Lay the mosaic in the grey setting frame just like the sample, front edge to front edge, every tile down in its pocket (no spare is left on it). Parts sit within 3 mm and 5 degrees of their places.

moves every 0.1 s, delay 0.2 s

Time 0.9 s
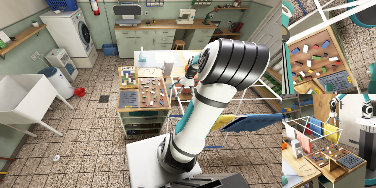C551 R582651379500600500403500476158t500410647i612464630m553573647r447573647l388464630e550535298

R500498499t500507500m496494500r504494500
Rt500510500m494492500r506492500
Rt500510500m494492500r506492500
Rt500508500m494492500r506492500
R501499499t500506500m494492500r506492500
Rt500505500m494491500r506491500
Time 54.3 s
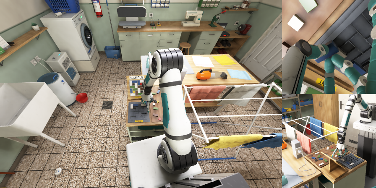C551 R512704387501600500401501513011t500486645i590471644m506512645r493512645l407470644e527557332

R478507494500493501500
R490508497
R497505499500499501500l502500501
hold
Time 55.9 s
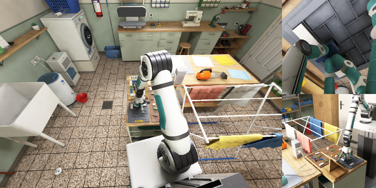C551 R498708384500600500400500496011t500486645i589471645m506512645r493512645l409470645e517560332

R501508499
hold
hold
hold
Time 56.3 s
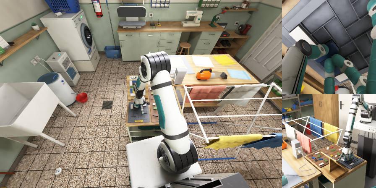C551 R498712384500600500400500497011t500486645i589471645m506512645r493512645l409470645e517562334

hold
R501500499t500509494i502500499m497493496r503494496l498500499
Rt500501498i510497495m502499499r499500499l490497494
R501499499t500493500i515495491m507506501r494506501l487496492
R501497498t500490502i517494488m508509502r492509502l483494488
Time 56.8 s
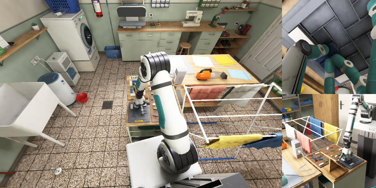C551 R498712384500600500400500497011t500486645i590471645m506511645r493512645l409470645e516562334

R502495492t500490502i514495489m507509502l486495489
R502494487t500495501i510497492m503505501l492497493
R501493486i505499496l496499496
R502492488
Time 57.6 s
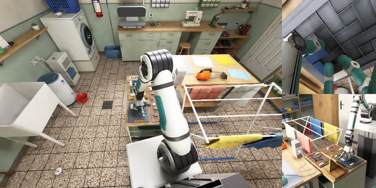C551 R499708377500600500400500496034t500475646i612464629m514520646r485521647l390464632e518557329

R549495472499467500500
R549498472499463500500
R548500472500461500500
R548501471500462499500
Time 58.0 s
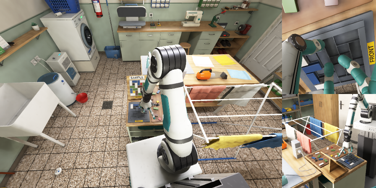C551 R515705368500600500408500462034t500475646i612464629m514521646r485521647l387463629e526550325

R546502472500466499500
R541506476500473500500
R532510481500481500500
R519513489500490499500
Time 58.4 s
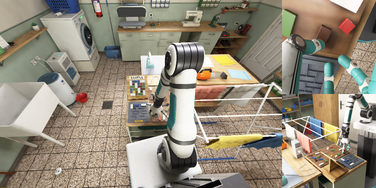C551 R535705356500600500442500419034t500475646i612464629m514521646r485521647l387463629e537547322

R508511495500496499500
R502506498
hold
hold
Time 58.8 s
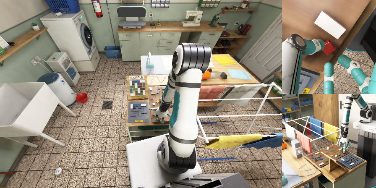C551 R544710351500600500457500410034t500475646i612464629m514521646r485521647l387463629e543549325

R500503499500499500500t500501500r501499500
R500507499500498500500t500504500m498497500r503496500
Rt500507500m496494500r505494500
R500501500t500510500m494492500r506492500
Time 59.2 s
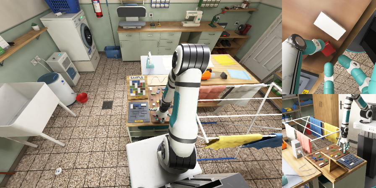C551 R544711351500600500458500409034t500475646i612464629m514521646r485520647l387463629e543550326

Rt500505500m496494500r503495500
R501499499t500505500m497496500r503495500
Rt500503499m499499499r502497498
Rt500507496i497501503m497495497r504494496l502501502
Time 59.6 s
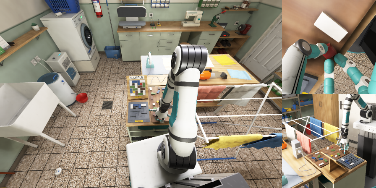C551 R544713351500600500459500409018t500483647i612464629m510514647r490514647l387463629e543551327

Rt500507496i495501504m497495497r505493496l504501503
Rt500507497i494502505m497495497l505502505
R501498499i494502505m496494497l506502505
R500496499t500508496i494502504r505493496l506502505
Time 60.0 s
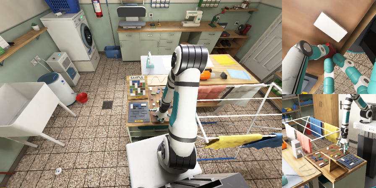C551 R544713351500600500459500409012t500486646i610464631m508512646r491512646l389464631e543551327

R500489500t500509495i494502504m495493496r506492495l505502504
R497482502500498500500t500510494i494502504m495492495l505502504
R482482513500494500500t500511494i495501503m494492495r506491494l505502503
R466486526500490500500t500512493i495501503m494491494r507490493l504501503
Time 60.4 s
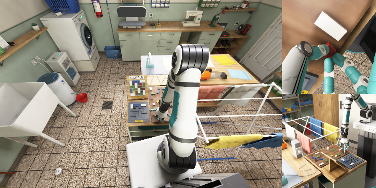C551 R544711351500600500459500409012t500487646i602467637m508512646r492512647l396466637e543549325

R456492535500486500500i495502503m493491494l504501503
R452496537500482500500i495502503l505501503
R451499538500481501500i495502503l502500501
R454500536500482501500
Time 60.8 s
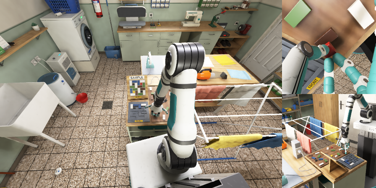C551 R532705361501600500472500404012t500487646i597468641m508512646r492512647l400468640e535548323

R461501531500486501500i496501503l501501500
R468503525500490501500
R480507515501494501500i497501501l503501502
R491509507i499500500l504501502
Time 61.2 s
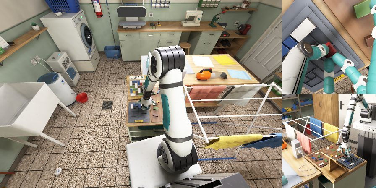C551 R512705377501600499498499400012t500487646i592470644m508512646r492512647l404468642e525554328

R499506502
Ri500501500l502501501
Ri499500500l502501501
R501499499
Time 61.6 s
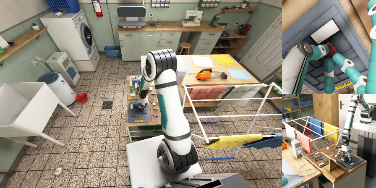C551 R506708381500600500503500400012t500487646i589471645m508512646r492512647l408470644e521558331

hold
R501500500
R501501500500499500500
R501503500
R501505500
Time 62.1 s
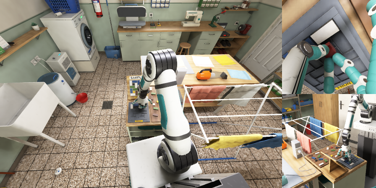C551 R506708381500600500503500400012t500487646i588471645m508512646r492512647l410471645e521558332

R501506499
R501506499
R501504499
hold
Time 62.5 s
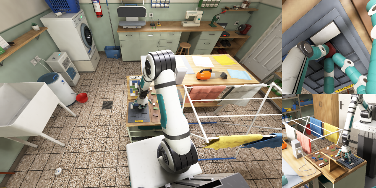C551 R506711382500600500504500400012t500487646i588471645m508512646r492512647l410471645e521559333

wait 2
Rt500510494i503499499m495492495r506492494l499500499
Rt500502497i510497495m499499498r501498497l490497494
Rt500492500i517495490m504506500r496506500l482494488
R501497499t500489501i517495489m506509501r494509501l484494489
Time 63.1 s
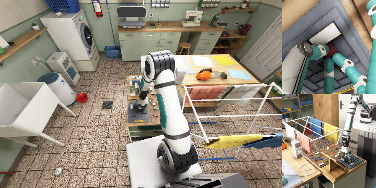C551 R506712382500600500504500400012t500486646i589471645m508512646r492512647l410471645e520560334

R503490499500501500500t500489501i512496491m506509501r494509501l488496491
R508484499500502500500t500495501i509497492m504505501l493498494
R525483497500505500500r498502500l495498496
R542486495500509500500
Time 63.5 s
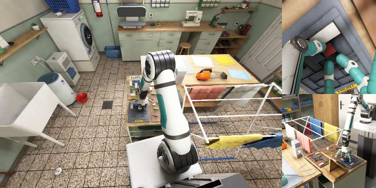C551 R506710381500600500504500400030t500476646i607465634m513519646r487518647l392465633e521559333

R553493494500513500500
R556499494500515500500
R549505495500512500500
R538509495500508500500
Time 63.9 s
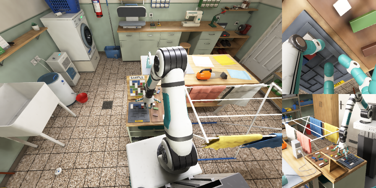C551 R521705380500600500491500400034t500475647i612463629m515521647r485520647l387463629e530554330

R522512497500505499500
R509513499500502499500
R502508499
hold
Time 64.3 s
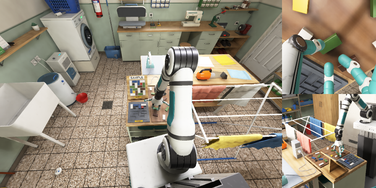C551 R538709378500600500477500403034t500475647i613463629m515521647r485520647l387463629e538555332

hold
hold
hold
hold
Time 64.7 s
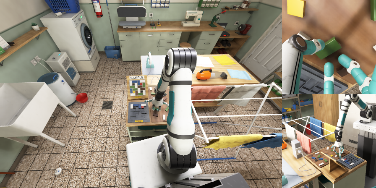C551 R538711378500600500477500403034t500475647i613463629m515521647r485520647l387463629e539557333

R500499500
hold
R500500499
R500500499
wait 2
R500503499t500504500m498497500r502497500
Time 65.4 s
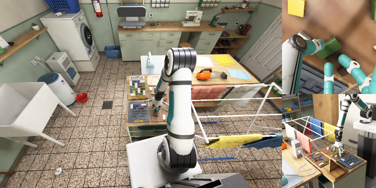C551 R538711378500600500477500403034t500475647i613463629m515521647r485520647l387463629e539557333

R500506499t500508500m496494500r504495500
R501505499t500510500m494492500r506492500
Rt500506500m496495500r503496500
Rt500501500m496495500r503495500
Rt500504498i500500501m498497498r502497498
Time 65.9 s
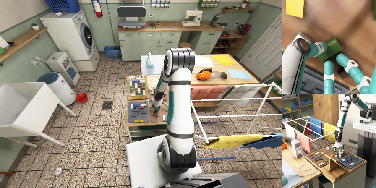C551 R538713378500600500477500403022t500482647i613463629m512516647r488516647l387463629e539558334

Rt500508496i499501502m497495497r503496497l502501502
Rt500507496i496501504l503501503
Rt500506497i494502505m497495497r503496497l504502504
Rt500506497r503495498l504502504
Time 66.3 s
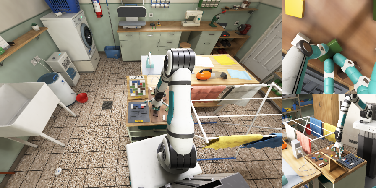C551 R538713378500600500477500403013t500486646i613463629m509513647r491513646l388463629e539558335

R500498499t500507496i494502505m496494496r503494497l504502503
R500495499t500508496i494502505m496493496r503494497l504501503
R499488499t500509495i494502505r504493496l503501502
R494481499500499500500t500510495i495502503m496492496l506502504
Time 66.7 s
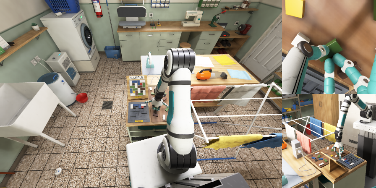C551 R538713378500600500477500403012t500487646i607465634m508513646r492513646l393465634e539558334

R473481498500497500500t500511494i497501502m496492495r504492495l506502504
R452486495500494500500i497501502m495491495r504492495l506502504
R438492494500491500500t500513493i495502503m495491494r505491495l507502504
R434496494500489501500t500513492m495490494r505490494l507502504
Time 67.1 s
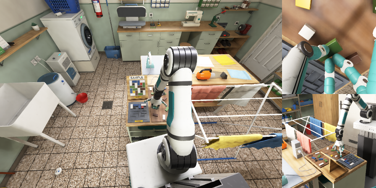C551 R532706378500600500479500402011t500487646i600468639m507512646r493512646l399467638e535554330

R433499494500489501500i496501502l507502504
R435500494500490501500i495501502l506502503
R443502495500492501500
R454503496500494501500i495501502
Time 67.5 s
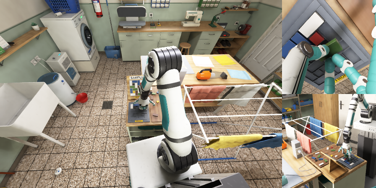C551 R505704376501600500494500400011t500487646i595469642m507512646r493512646l406470643e521553327

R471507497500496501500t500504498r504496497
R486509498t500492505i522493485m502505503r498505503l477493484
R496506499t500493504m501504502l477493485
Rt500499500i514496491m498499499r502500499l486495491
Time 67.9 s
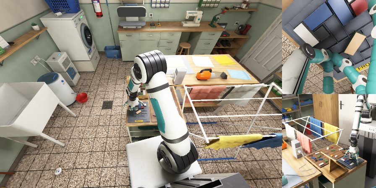C551 R485706374501600500503500400000t500495641i590470644m506506643r493506643l410471645e510557326

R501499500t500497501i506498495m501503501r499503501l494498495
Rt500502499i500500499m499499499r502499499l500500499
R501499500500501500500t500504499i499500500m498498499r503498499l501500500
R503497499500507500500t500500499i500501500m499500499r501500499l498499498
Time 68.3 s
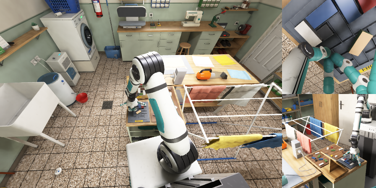C551 R483708374500600500504500400005t500490644i611464631m507509645r492509644l389464631e509558327

R505495498500514500500t500490502i502499498m504507501r496507501
R507495497500526500500t500483503i503499498m507511502r493511502l496499497
R509497496500537500500m507510502r493510502l496499496
R510499496500544500500
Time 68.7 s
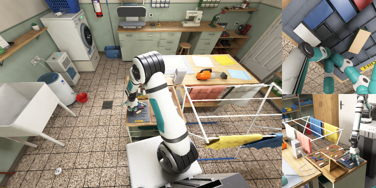C551 R484707374500600500493500400008t500489644i611464631m508510644r492511644l391464633e509558326

R509499496500547500500
R508499496500548500500
R508499496500548500500
R508499496500549500500
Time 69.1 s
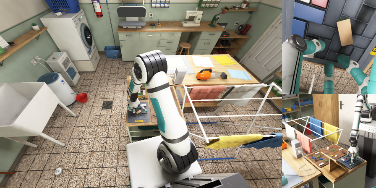C551 R487707372500600500436500423033t500476646i613463629m514520646r486520646l388464629e511556326

R508499497500549500500
R508499497500548500500
R508500496500548500500
R509500496500548500500
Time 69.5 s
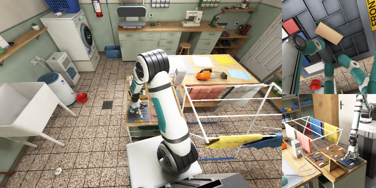C551 R490707371500600500401500487033t500475646i613463629m515520646r485520646l387463629e513555326

R509500497500546500500
R509500497500540500500
R508501496500533500500
R506503497500524500500
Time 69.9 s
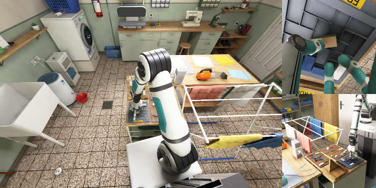C551 R493707370500600500416500555033t500475646i613463629m515520646r485520646l387463629e514555326

R504505498500515500500
hold
hold
R501500499501500500500
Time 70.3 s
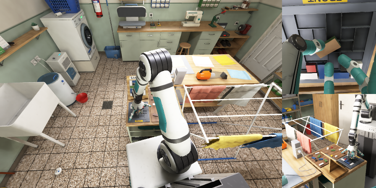C551 R496709369500600499443500582033t500475646i613463629m515520646r485520646l387463629e515555327

hold
R501499499
hold
hold
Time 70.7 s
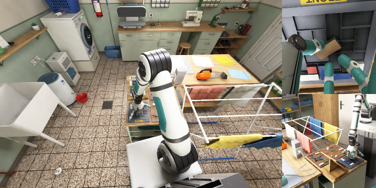C551 R496709369500600500444500583033t500475646i613463629m515520646r485520646l387463629e515555327

R502499499
hold
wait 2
R501503499t500503500m498497500r502497500
R502507499500501500500t500506500m496495500r504495500
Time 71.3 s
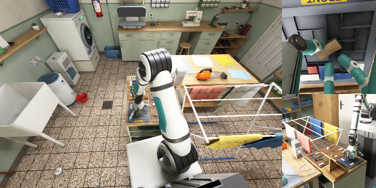C551 R496709369500600500444500583033t500475646i613463629m515520646r485520646l387463629e515555327

Rt500509500m494492500r505492500
Rt500505500m497496500r503496500
Rt500505500m497495500r503496500
Rt500502499m499498499r501498499
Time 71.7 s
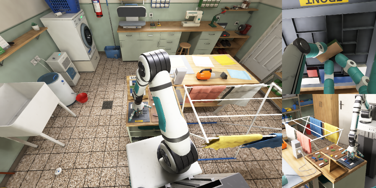C551 R496711369500600500445500583020t500482647i613463629m511515647r489515647l387463629e514557328

Rt500506497i498501502m496495497r503495497l503501503
R501500500t500507497i496501504m496494497r504494497l505501504
Rt500506497i495502505m496494497r504495497l506502505
Rt500507497i495502504m496494497r504495497l506502505
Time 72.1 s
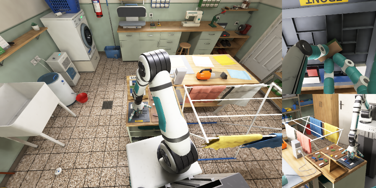C551 R496711369500600500445500583013t500486645i612464630m508512646r491512646l388464630e514557328

R501499499t500508496i496502504m496493496r504494497l506502504
R501496500t500508495i496501503r504493496l506502504
R502489500t500509495i494502504m496492495l506502504
R507483502t500510494m495492495r504492495
